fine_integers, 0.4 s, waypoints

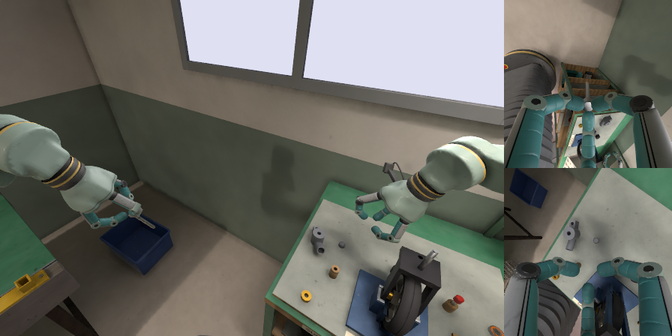R 488 -275 176, 20 28 -94, -36 -87 -34, 28, tips 0 -22 133, 19 11 132, -19 11 133. L 436 310 231, 28 -27 -92, 94 29 19, 12, tips 0 14 132, 13 -7 132, -12 -6 132. Base. Camera 113 6 614, 80 5 -60, 6 -100 0
48809,-27481,17620,-27487,5747,-2040,2789,0,-2153,13261,1921,1120,13246,-1910,1107,13257,43600,31039,23061,16652,21827,-720,1203,0,1381,13234,1257,-669,13210,-1240,-650,13218,0,0,0

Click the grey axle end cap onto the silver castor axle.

51918,-25562,7227,-27127,7060,-1328,2807,0,-2168,13266,1928,1132,13240,-1913,1118,13249,43581,31073,23070,16646,21820,-723,0,0,69,12223,-144,329,12105,159,450,12016,-9,17,7
